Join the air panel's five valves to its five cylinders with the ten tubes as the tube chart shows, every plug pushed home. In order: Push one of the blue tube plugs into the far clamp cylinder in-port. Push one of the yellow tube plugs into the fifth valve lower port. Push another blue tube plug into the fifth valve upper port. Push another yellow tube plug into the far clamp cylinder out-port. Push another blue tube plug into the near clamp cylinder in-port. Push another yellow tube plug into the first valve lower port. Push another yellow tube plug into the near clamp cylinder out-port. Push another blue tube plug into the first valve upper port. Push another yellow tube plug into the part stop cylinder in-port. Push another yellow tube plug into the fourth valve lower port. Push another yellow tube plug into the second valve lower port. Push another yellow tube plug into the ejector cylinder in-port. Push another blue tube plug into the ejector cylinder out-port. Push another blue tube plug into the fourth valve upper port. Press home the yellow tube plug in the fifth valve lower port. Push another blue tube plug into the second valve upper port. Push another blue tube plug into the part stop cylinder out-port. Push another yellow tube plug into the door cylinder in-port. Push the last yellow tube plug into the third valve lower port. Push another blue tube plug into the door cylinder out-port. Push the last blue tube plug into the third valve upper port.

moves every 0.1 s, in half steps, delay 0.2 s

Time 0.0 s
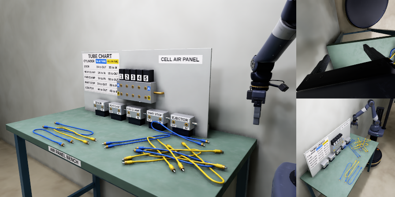C511 R613569467500600501451501413110e609453403

hold
B500503498
B499510493
B499521486
B499532478
B499541472
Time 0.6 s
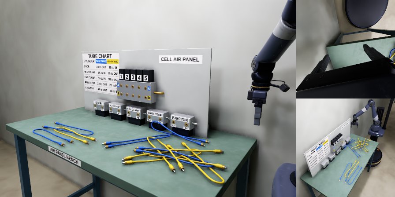C511 R613569464500600500450500413110e609453402

B498548467
R500500500 B498556462
B499562458
B499565455
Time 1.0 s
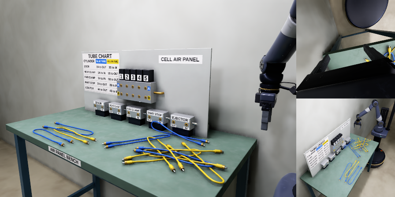C511 R614569448500600501442501418110e604453388

B499566454
B499567453
B499568454
B499563457
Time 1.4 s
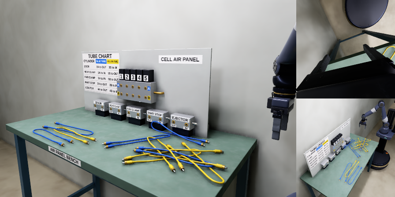C511 R613569423500600500432500427110e595453366

B499559459
B499552464
B498545469
B498536475
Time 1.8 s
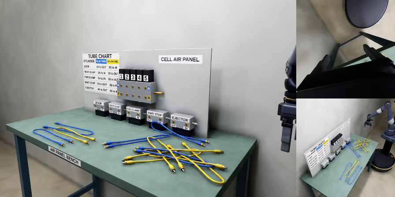C511 R608568400500600501423501436110e583453345

B499526482
B500516489
hold
B501503497
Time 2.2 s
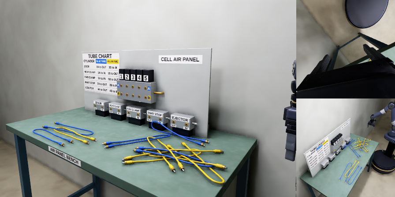C511 R604568388500600501419501441110e575453333

B504506494
B507512490
B509516486
B511520481
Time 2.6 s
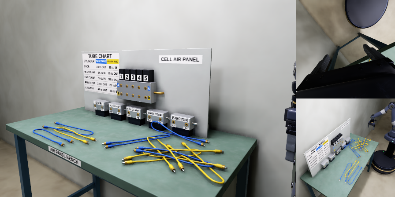C511 R603569387500600500418500443110e573453332

B514524477
B517529473
B520533470
B522537467
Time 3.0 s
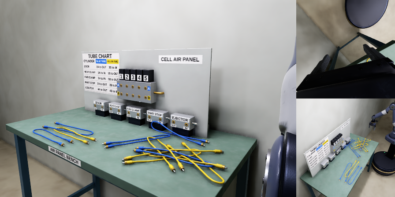C511 R599569384500600500415500448110e566453331

B524540463
B525542460
B528547456
B530550453
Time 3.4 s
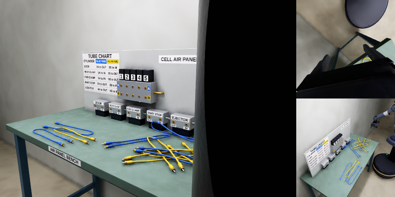C511 R590569378500600500410501457110e552453329

B533553451
B533553450
B535556447
B536558445
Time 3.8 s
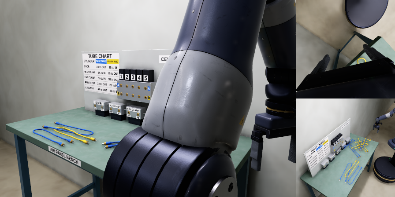C511 R577568372500600500404501470110e533453329

B536559445
B538561443
B540563440
B539562441
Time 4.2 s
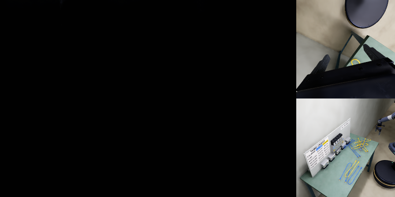C511 R562569368500600500401500487110e512453332

B539563441
B540564440
B541564439
B539562441
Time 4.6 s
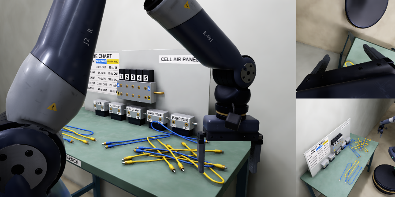C511 R544569366500600500400500505110e489453340

B539562442
B538562442
B538561443
B536558445
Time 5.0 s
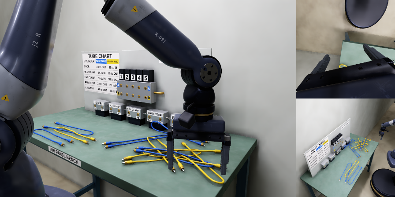C511 R527569367501600500403501523110e467453352

B535557446
B532553450
B532552451
B530548455
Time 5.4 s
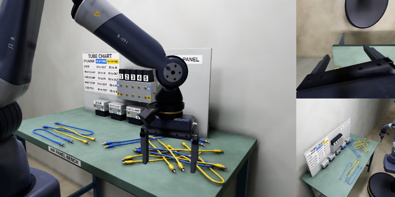C511 R511569371501600500408501538110e450453366

B529547457
B526543460
B523539463
B521536466
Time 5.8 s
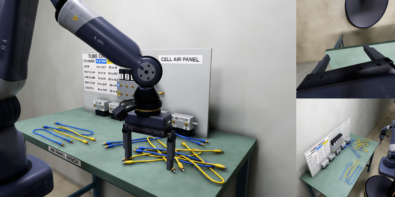C511 R499568377501600500414501550110e437453380

B519532470
B517529474
B514524478
B511520482
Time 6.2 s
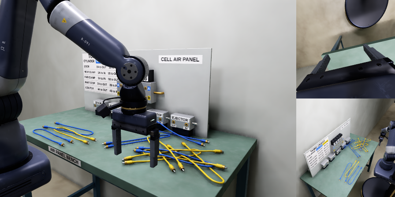C511 R490568381501600500419501559110e429453391

B509515486
B506511490
B504507493
hold
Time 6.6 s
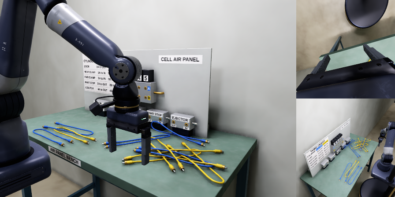C511 R486568384501600500422501563110e425453398

hold
hold
hold
hold
